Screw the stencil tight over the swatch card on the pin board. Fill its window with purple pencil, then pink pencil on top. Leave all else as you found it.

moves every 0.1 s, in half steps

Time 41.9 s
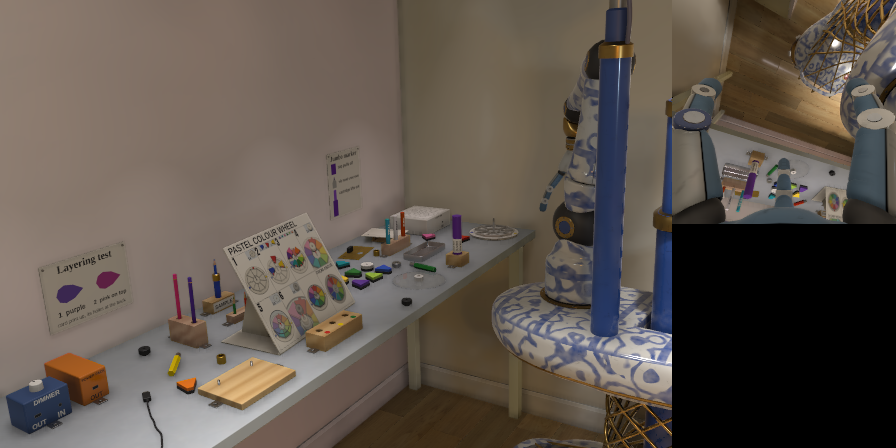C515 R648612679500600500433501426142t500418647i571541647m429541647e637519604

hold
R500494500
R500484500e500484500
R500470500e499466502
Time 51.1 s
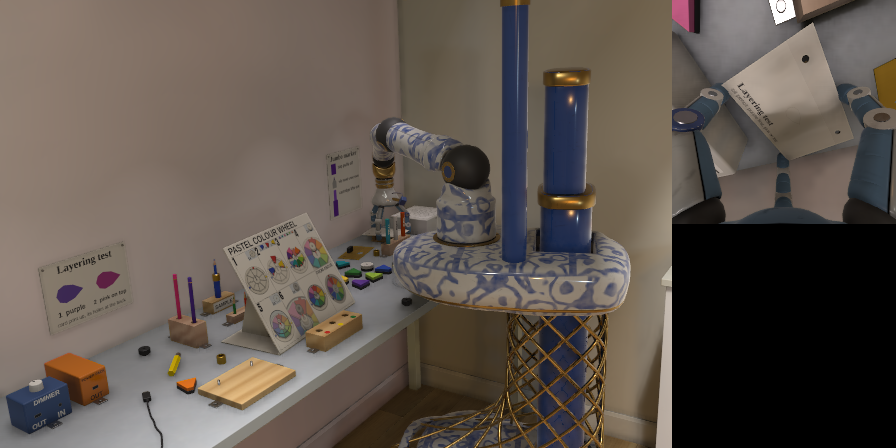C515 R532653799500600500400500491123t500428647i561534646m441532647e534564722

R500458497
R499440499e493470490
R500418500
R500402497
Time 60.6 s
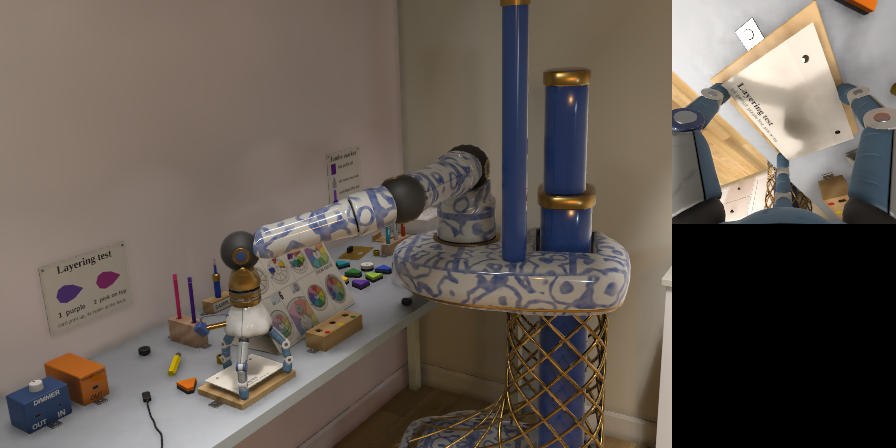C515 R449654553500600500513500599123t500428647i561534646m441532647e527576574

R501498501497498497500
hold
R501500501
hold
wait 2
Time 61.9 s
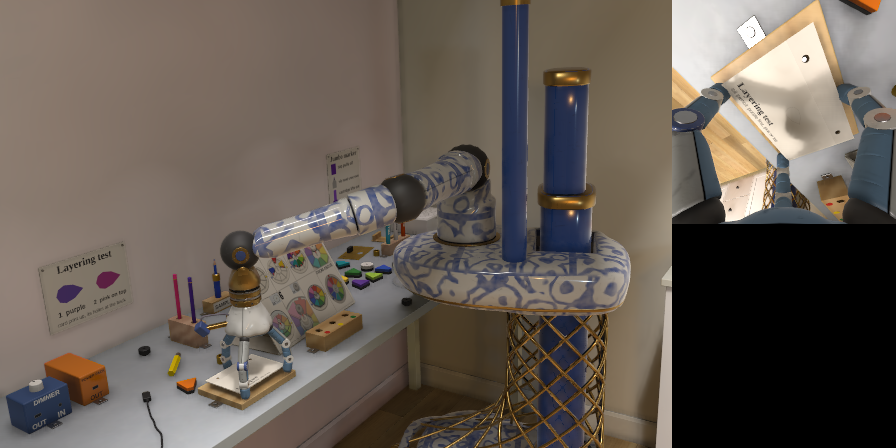C515 R450654553501600499511501599123t500428647i561534646m441532647e527576574

R503500500
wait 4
Rt500501500i495498501m503500500
R500498500t500499500i498500501m500502500
Rt500498500i502502501m496504500
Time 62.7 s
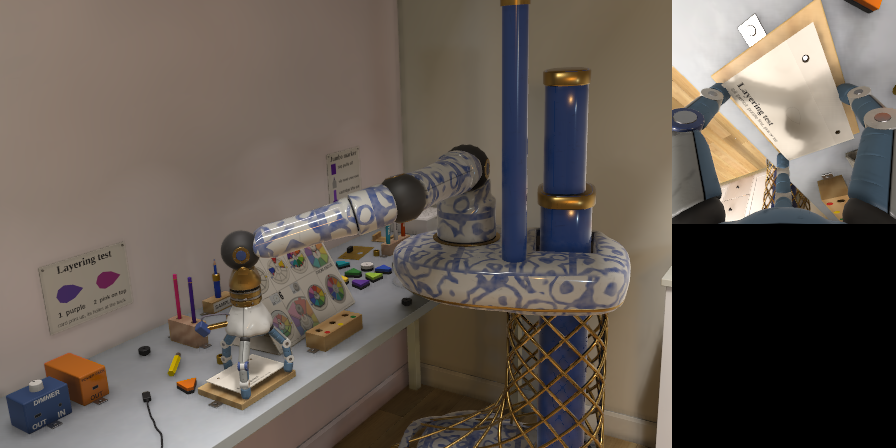C515 R450653553501600499511501599123t500428647i561534646m441532647e527575574

Ri503502501m495505500
Ri502502500m495504500
Rm498502500
hold
hold
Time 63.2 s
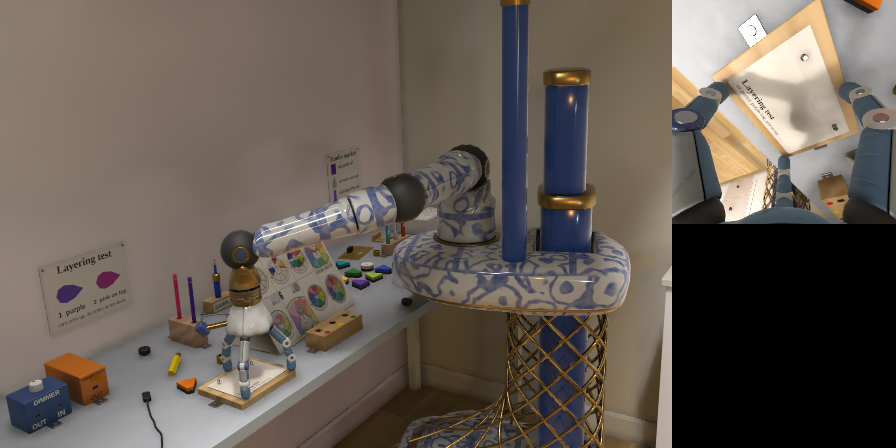C515 R450653553501600499511501599132t500426647i564537646m436537647e527575574

R501462501t500504500i497498500m502498500
R504422507500498500500t500510500i492495500m507496500
R522412526500494500500t500512500i489494500m510494500e533448485
R538420547500492500500i489494500m510494500
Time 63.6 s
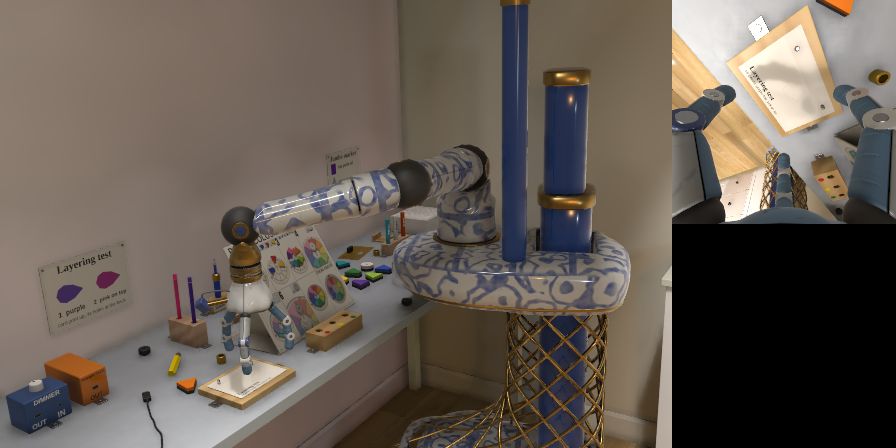C515 R452640556501600499509501600116t500435647i557533646m442534647e531567572

R549430562500492500500t500505500i489494500m510494500
R555438570501492499500t500503500i489494500m510494500
R558444576504492498500t500504500i489494500m510494500e558450491
R559448577503490500500t500506500i489494500m510494500e555458494
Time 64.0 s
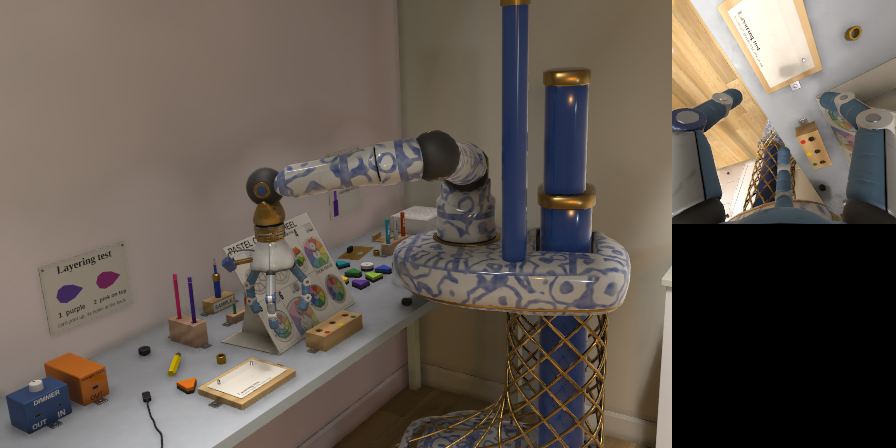C515 R464626570501600498503502600093t500441647i544526646m453527647e544554569

R557452580501490499500t500508500i490494500m510494500e548460498
R555456584503492497500t500509500i490494500m510494500
R554462586504492498500t500509500i490494500m510494500
R553466590503492500500t500510500i490494500m511494500
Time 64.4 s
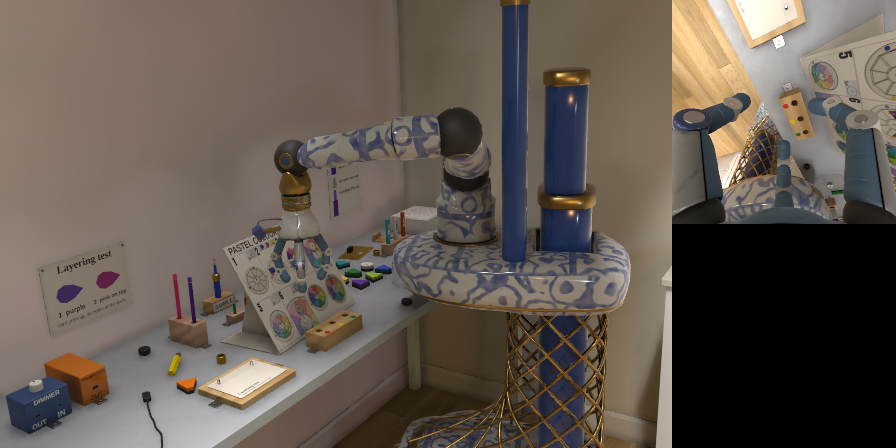C515 R476617588501600498496502600069t500451647i532519647m465520647e555544570

R553468593501490499500t500512500i490494500m511494500e524464512
R551470592503490497500t500512500i496497500m510494500
R548472592504492498500t500513500i496497500m505497500
R547476596503492500500t500513500i497498500m504498500e508466518
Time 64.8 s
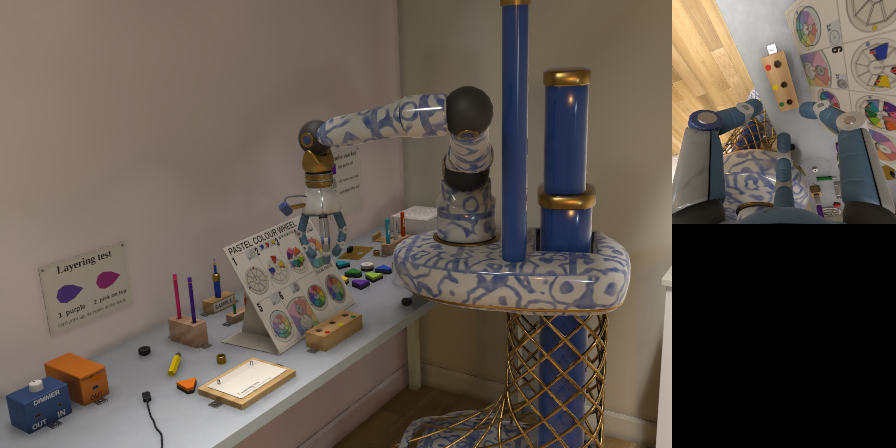C515 R488610609501600499489502599044t500465647i525514647m476514647e560535574

R543482600503492500500t500504498i494496498m506497498e496470519
R539486602504490498500t500511496i483490493m517490493e487468523
R538490603503490497500t500502499i498499499m502499499e475468526
R536492605503492500500t500510497i492495496m508495496
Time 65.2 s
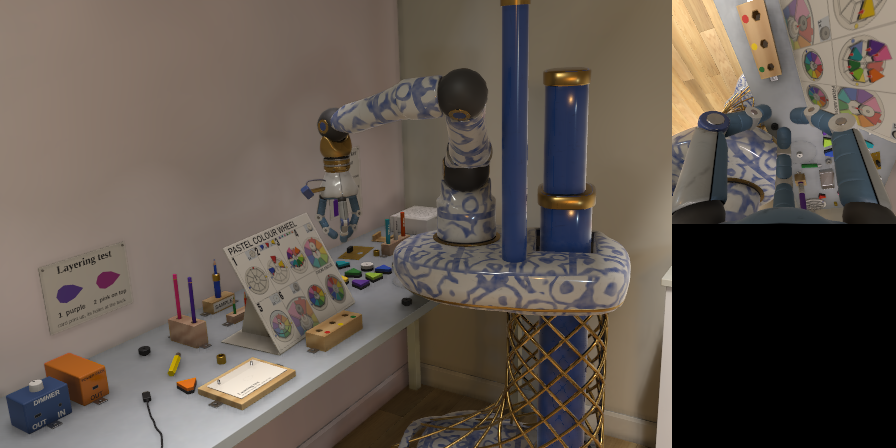C515 R497607631501600499482502598020t500476644i513507643m487508643e557527579

R536492605503492500500t500497503i508505504m492505504
R533494605503492500500t500498502m493504503
R529500607503492500500
R525504608503490500500
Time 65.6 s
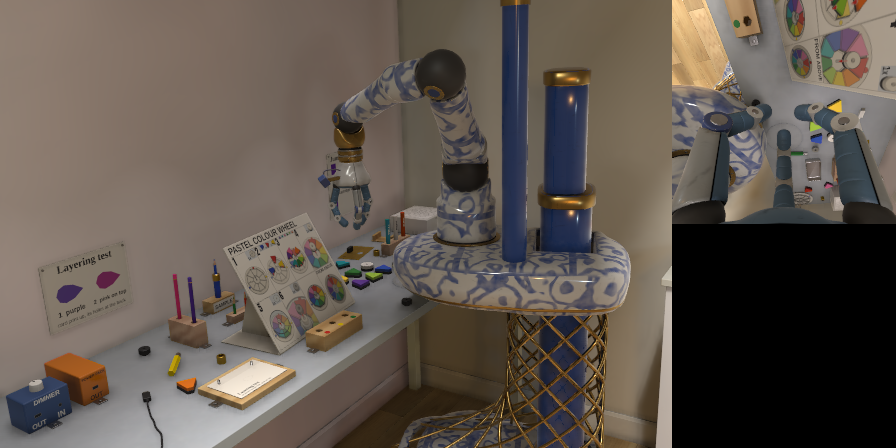C515 R504606654500600499476501597032t500475646i520512646m480512646e548517590

R519508608503490500500e436468572
R516512608504492498500
R514516608504492498500
R511518609503492500500
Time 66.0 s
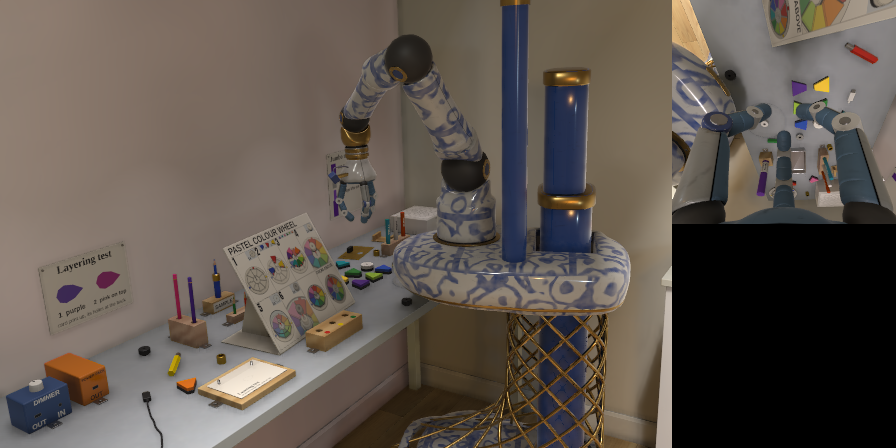C515 R509609677501600499469501595034t500475647i521512647m478512646e534510609

R509520610503492500500
R508520612503490500500e444498601
R507522610503490500500e444510598
R502526609503492500500e448520597
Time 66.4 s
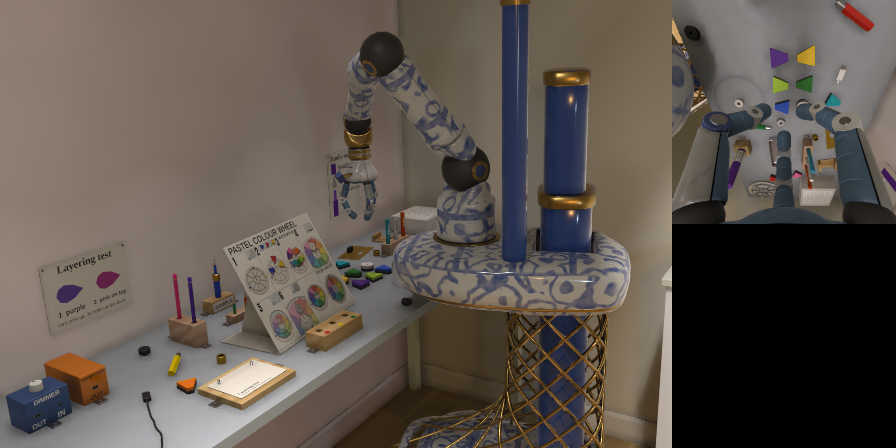C515 R511614700501600499462502593034t500475647i521512647m478512647e522509632

R498530608501492501500e447530595
R494532606501492501500
R488536604504492501500
R484540602504490501500
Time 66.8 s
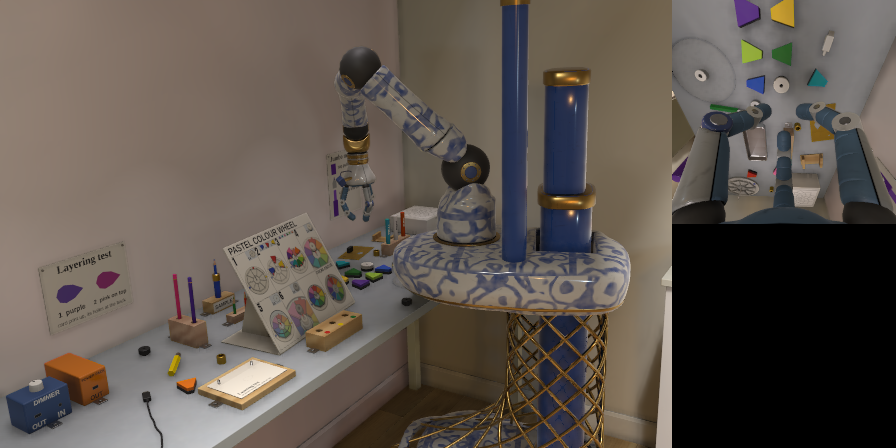C515 R509621724501600499457501590034t500475647i521512647m478512647e511517654

R482542601501490501500e466556589
R484542602501492501500e472562589
R482542601503492503500e485562587
R482542601503490503500e493564587
